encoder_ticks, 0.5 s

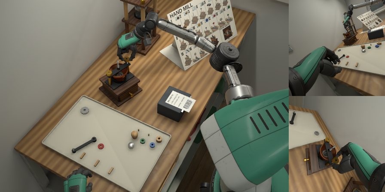R joints 115 73 -83 74 98 -72 -15, 588 -474 1030, 2 0 -100, 96 28 2, 10, tips 15 30 124, 15 66 125, 7 45 63, -10 43 56, -22 42 51. L joints 66 47 -43 94 114 -57 -35, 564 85 968, 1 -55 -83, -41 76 -51, 16, tips 15 -32 124, 21 -62 125, 4 -62 125, -13 -63 122, -28 -65 109. Torso joints 178. Base. Camera 256 473 2004, 16 -61 -78, -97 -25 -1
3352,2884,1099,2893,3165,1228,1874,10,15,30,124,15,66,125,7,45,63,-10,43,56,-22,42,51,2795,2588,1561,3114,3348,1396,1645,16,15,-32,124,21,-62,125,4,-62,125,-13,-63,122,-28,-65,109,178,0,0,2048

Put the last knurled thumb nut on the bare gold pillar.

3336,2896,1097,2909,3167,1247,1876,0,16,41,121,17,57,122,7,45,64,-10,43,55,-21,41,52,2795,2588,1561,3114,3348,1397,1645,16,15,-31,124,21,-62,125,4,-63,125,-13,-63,122,-28,-64,109,178,0,0,2048
